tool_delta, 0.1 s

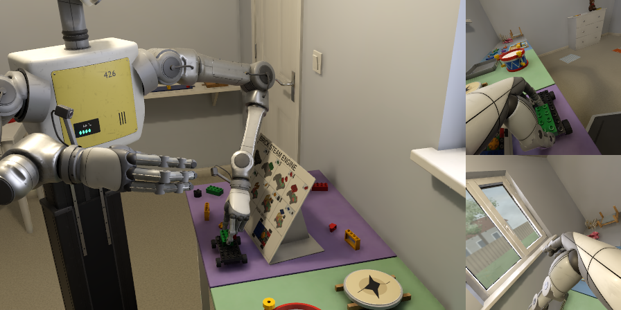R -115 324 721, 85 25 47, 52 -17 -84, 104, tips 9 -10 133, 25 112 135, 7 113 135, -11 113 131. L -51 811 1238, -34 94 -7, -23 -1 97, 38, tips 13 -13 133, 15 -86 135, 7 -48 68, -11 -47 60. Base. Camera 879, -1 40 92, 100 4 0

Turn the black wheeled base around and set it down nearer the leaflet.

R500500500500500500500 L499500500500500500485t491459488i506543487m500500500r500500500 B500500500
